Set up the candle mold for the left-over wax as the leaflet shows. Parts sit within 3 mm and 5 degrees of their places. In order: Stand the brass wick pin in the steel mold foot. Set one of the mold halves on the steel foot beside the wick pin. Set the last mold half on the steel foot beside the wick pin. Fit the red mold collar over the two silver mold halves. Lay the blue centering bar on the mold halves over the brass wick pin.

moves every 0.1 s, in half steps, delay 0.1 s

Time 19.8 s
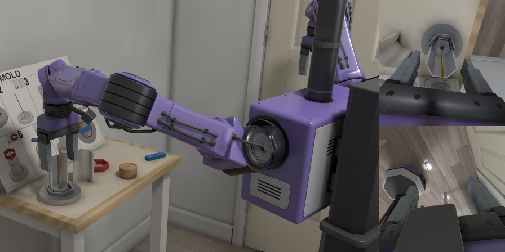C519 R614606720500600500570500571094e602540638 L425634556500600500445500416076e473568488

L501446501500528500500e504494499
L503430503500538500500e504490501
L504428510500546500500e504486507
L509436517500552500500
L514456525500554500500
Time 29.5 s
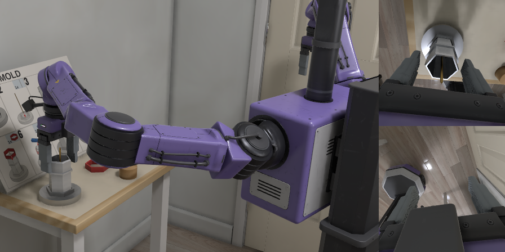C519 R614606720500600500570500571094e602540637 L425635556500600499556501583076e467587484

L501482499500500500503
L501462501500502500500e499496504
L504434513500506500500
L509416525500510500500
L517420551500514500500
L526440573500514500500
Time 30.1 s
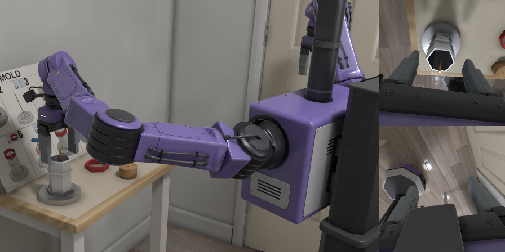C519 R614605720500600500570500571094e602540638 L425629557500600500557501582079e467585486

L534476597500516500500
L538512613500516500500
L539546617500518500500
L538570616501518499500
L538588610501518499500e481518579
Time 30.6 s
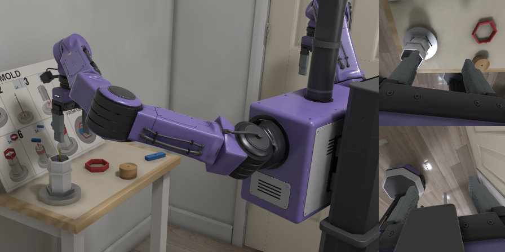C519 R614606720500600500570500571094e602540637 L430621572500600499565501576079e465577499

L536598603503516500500
L534600597503516500500
L532596590501514501500
L526582576501512501500
L520562559501510501500
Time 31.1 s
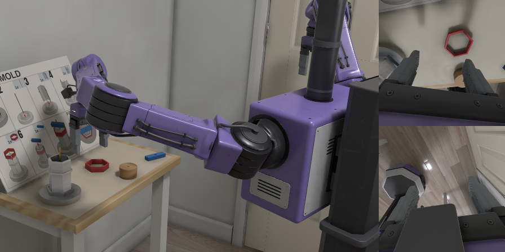C519 R614606720500600500570500571094e602540638 L437638592500600499573500568079e462581514

L512540537
hold
hold
L501502501
hold
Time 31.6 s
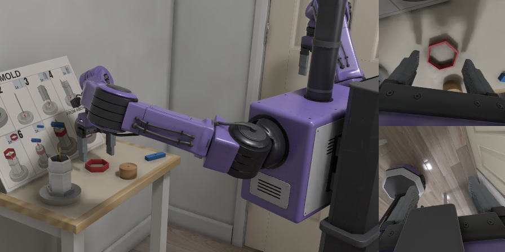C519 R614606720500600500570500571094e602540638 L441648602500600500577500564079e462583521

hold
L501514499
L501528499
L501542499
L501546499
L500534500
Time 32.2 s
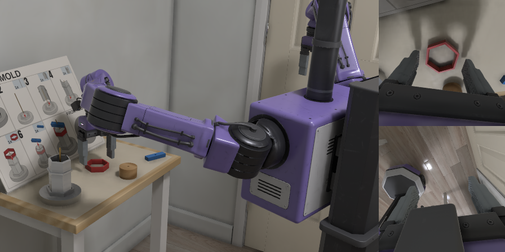C519 R614606720500600500570500571094e602540638 L441651602500600500577500564079e461585521

hold
hold
hold
hold
L500500500500500500475
hold
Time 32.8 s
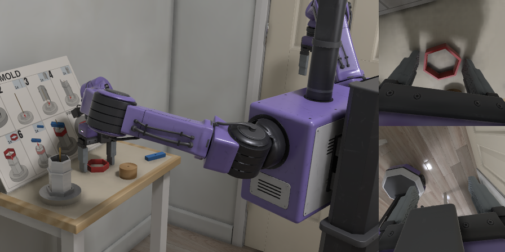C519 R614606720500600500570500571094e602540638 L441655602500600500577500564079e461586521

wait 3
L500500500500500500495
hold
hold
L500480497e500500494
L497460492500502500500
L488430472500504500500
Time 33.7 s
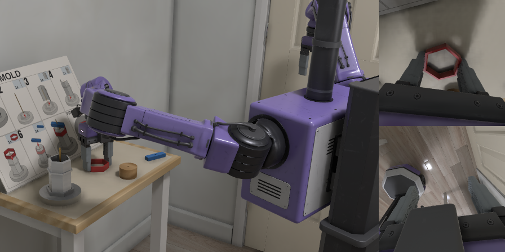C519 R614606720500600500570500571094e602540638 L441654602500600500577500564058e461586521

L481410448500508500500
L474396427500512500500
L471388413500514500500
L468386404499516499500
L466386400499516499500
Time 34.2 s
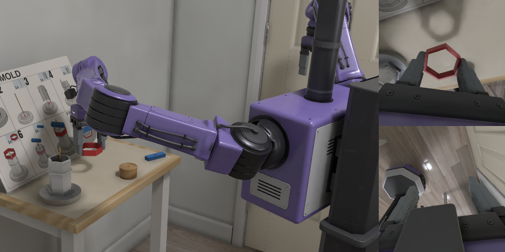C519 R614606720500600500570500571094e602540638 L438639593499600501580500560058e462581512

L464394391499518499500e513490426
L461406386500518500500
L456432376500518500500
L455458372497516500500
L462486387497512500500
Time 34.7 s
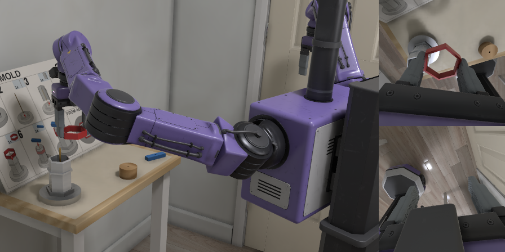C519 R614606720500600500570500571094e602540638 L429619570500600501587500550058e465579497

L471504413497510500500
L482510446
hold
hold
hold
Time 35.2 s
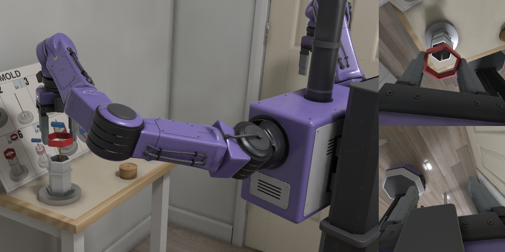C519 R614606720500600500570500571094e602540638 L425618556500600500589500545058e467583487

hold
L500518497
L500536497
L501556499
L500564500
L500562500
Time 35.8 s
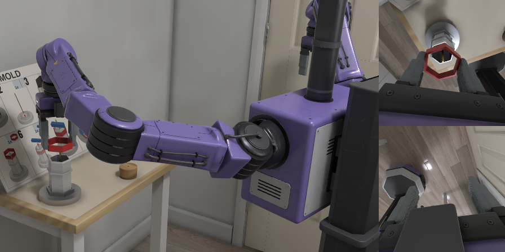C519 R614606720500600500570500571094e602540638 L425623556500600500589500545058e467585486

L500558500
L500550500
L500546500
L500532500
hold
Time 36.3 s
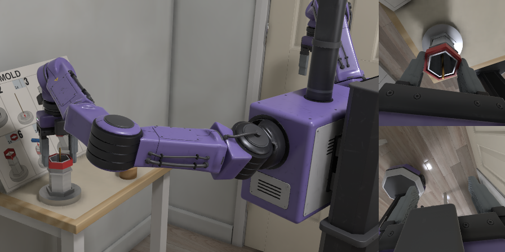C519 R614606720500600500570500571094e602540638 L425633556500600500589500545058e467588484

hold
hold
hold
L500500500500500500520
hold
hold
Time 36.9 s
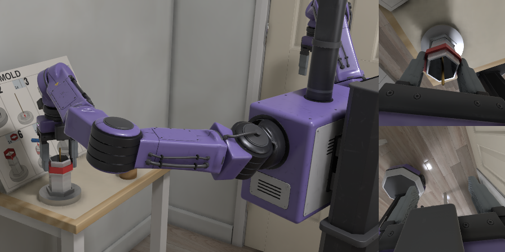C519 R614606720500600500570500571094e602540638 L425636556500600500589500545065e467589484

hold
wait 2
L500480500500500500507
L500458500
L503430503
L510414510500498500500
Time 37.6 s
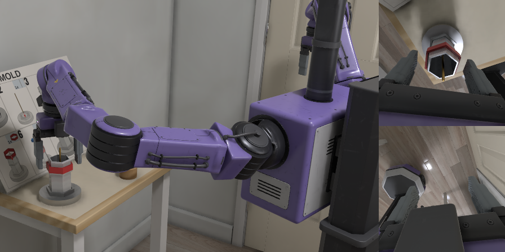C519 R614606720500600500570500571094e602540638 L425633556500600500589500545085e467588484

L524420529500494500500e496470524
L542440552500488500500e493470533
L564466580500482500500e491470544
L582484600500478500500
L593496614500474500500
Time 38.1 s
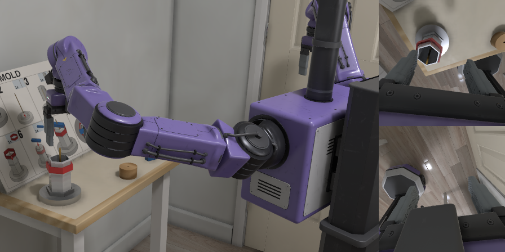C519 R614606720500600500570500571094e602540638 L430621562500600500587500549085e466583488

L599502619501474499500
L597516618501478499500
L596532616501484499500
L592552612e492484588
L590564611e491498592
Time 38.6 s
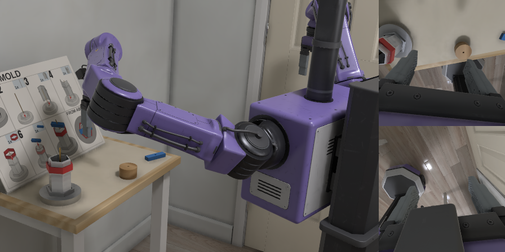C519 R614606720500600500570500571094e602540637 L449623586500600500578500563085e465575502

L589572609
L587574608
L589576607
L589574607
L586574607e515520613
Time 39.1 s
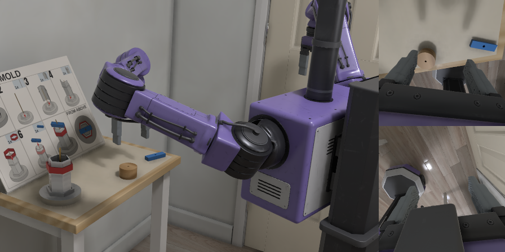C519 R614606720500600500570500571094e602540637 L466636607500600500577500564085e464575521

L582570602e519526609
L569560587
L554546567
L533528541
hold
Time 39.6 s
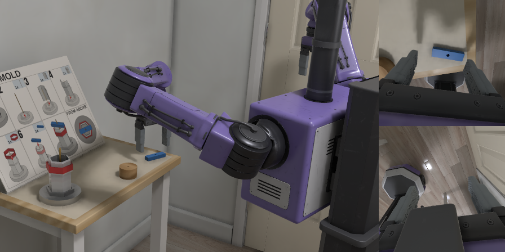C519 R614606720500600500570500571094e602540637 L480648624500600500577500563085e468578541

L504506507
hold
hold
hold
L500512500
L499524499
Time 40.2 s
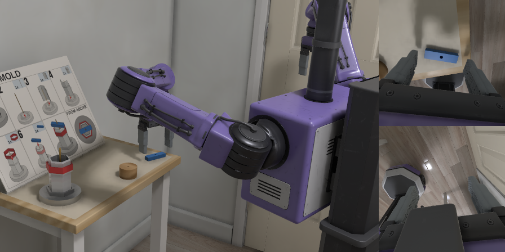C519 R614606720500600500570500571094e602540638 L482649625500600500577500563085e469579543

L499536499
L499538499
L500530500
hold
hold
